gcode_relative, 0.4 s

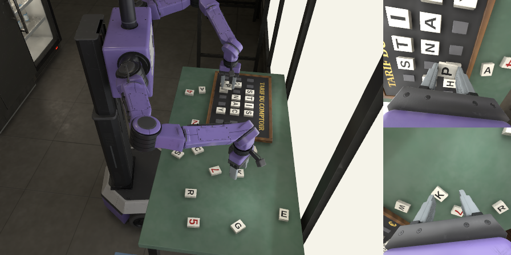R 458 -478 883, 0 1 -100, -67 -74 -1, 58. L 484 43 882, -1 -1 -100, -97 26 1, 42. Base. Camera 236 -1225 1896, 4 70 -72, 100 -5 1

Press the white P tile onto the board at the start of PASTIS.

T1 G91 G1 X-11.5 Y-94.5 Z-0.4 A-0.3 B0.1 C-7.9 S58.0
T2 G91 G1 X62.0 Y41.7 Z-0.6 A0.0 B0.0 C1.4 S32.1
